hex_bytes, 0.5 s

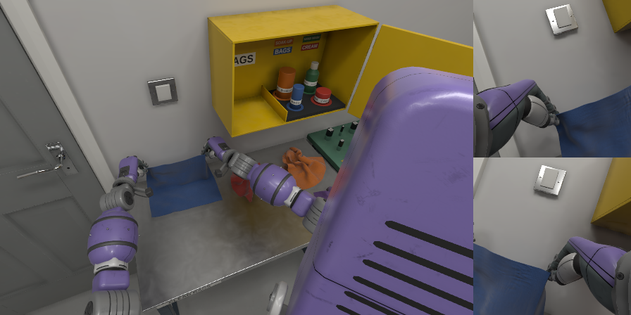R -109 676 706, -53 75 39, -30 -60 74, 0, tips 12 45 123, 21 48 125, 3 52 127, -12 47 122. L -322 678 623, 10 75 65, 30 60 -74, 0, tips 16 -39 126, 22 -53 127, 3 -49 126, -13 -47 122. Base. Camera 824, 1 70 71, 100 -2 0

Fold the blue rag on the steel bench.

77252280E87D7F382DFFF8008008008008008008008008008008008007DEA9B86A77D8007CBFFF800800800800800800800800800800800800800800800
